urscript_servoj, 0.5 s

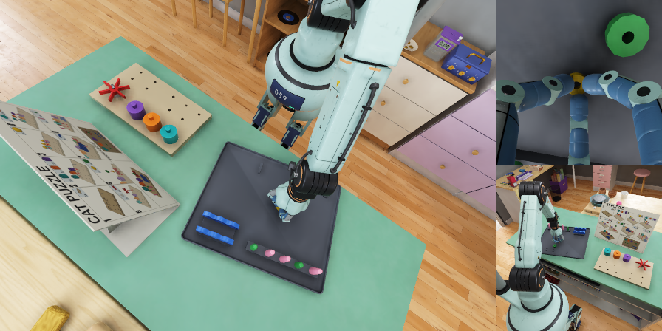R joints -25 42 101 -7 29 -63, 437 221 19, 0 0 -100, -6 100 0, 10, tips 0 -14 144, 11 6 144, -11 6 144. Torso joints 274. Base. Camera 697 154 688, -41 -13 -90, -57 81 14
servoj([-0.4396, 0.7406, 1.7610, -0.1192, 0.5148, -1.0916])
rq_move(236)
set_thumb([0.000, -0.014, 0.144])
set_index([0.011, 0.006, 0.144])
set_middle([-0.011, 0.006, 0.144])
set_torso([0.274])
set_base([0.000, 0.000, 0.0000])

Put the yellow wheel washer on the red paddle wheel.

servoj([-0.4233, 0.6866, 1.7898, -0.1107, 0.5383, -1.1081])
rq_move(255)
set_thumb([0.000, -0.010, 0.142])
set_index([0.004, 0.002, 0.140])
set_middle([-0.004, 0.002, 0.140])
